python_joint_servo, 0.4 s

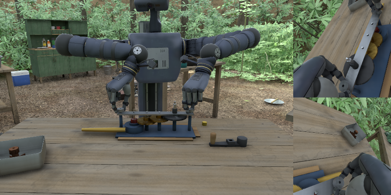R joints 100 42 -101 113 67 -107 126, 514 -237 95, -2 -1 -100, 50 -86 0, 9, tips 15 29 124, 16 62 125, 7 45 63, -10 43 56, -22 42 51. L joints 103 30 -106 95 -90 44 -163, 572 18 96, 0 0 -100, -63 78 0, 10, tips 15 -29 124, 15 -64 126, 7 -45 63, -10 -43 56, -22 -42 51. Torso joints 582. Base. Camera 1305 -274 360, -95 17 -27, 18 98 -1
right.servo_j([1.749, 0.740, -1.765, 1.966, 1.163, -1.871, 2.198])
right.gripper.move(0.009)
right.move_thumb(0.015, 0.029, 0.124)
right.move_index(0.016, 0.062, 0.125)
right.move_middle(0.007, 0.045, 0.063)
right.move_ring(-0.010, 0.043, 0.056)
right.move_little(-0.022, 0.042, 0.051)
left.servo_j([1.789, 0.519, -1.842, 1.653, -1.562, 0.770, -2.853])
left.gripper.move(0.010)
left.move_thumb(0.015, -0.029, 0.124)
left.move_index(0.015, -0.064, 0.126)
left.move_middle(0.007, -0.045, 0.063)
left.move_ring(-0.010, -0.043, 0.056)
left.move_little(-0.022, -0.042, 0.051)
torso.move(0.582)
base.move(0.000, 0.000, 0.000)

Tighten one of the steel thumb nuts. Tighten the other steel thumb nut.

right.servo_j([1.766, 0.874, -1.771, 2.089, 1.028, -1.625, 1.815])
right.gripper.move(0.010)
right.move_thumb(0.015, 0.027, 0.124)
right.move_index(0.015, 0.064, 0.125)
right.move_little(-0.021, 0.041, 0.051)
left.servo_j([1.852, 0.461, -1.898, 1.747, -1.892, 0.925, -2.135])
left.gripper.move(0.011)
left.move_thumb(0.015, -0.028, 0.124)
left.move_index(0.015, -0.066, 0.126)
left.move_ring(-0.011, -0.043, 0.056)
left.move_little(-0.021, -0.041, 0.051)
